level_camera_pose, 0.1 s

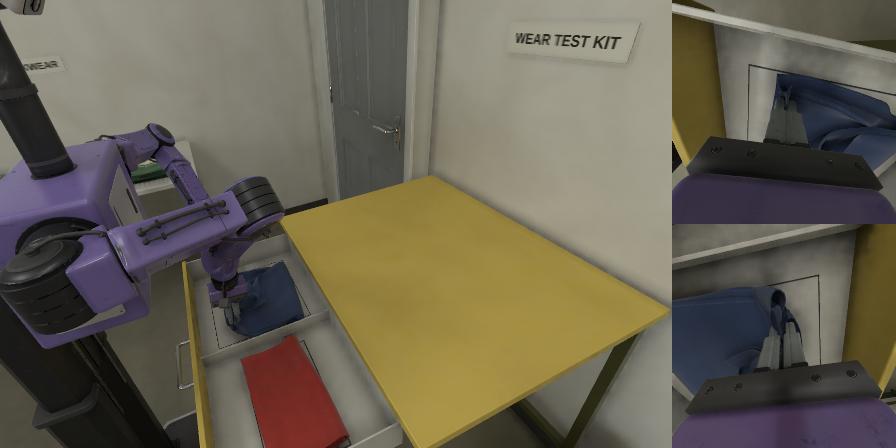R -349 733 702, -6 100 -3, -91 -7 -40, 8. L -430 732 885, -6 100 -2, 91 7 40, 3. Base. Camera 1502, -4 53 85, 100 8 0
R413683426494600497409493460008 L393683471494600498591507540003 B500500500

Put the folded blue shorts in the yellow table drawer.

R412685425494600497409493460005 L392685471493600497591507540000
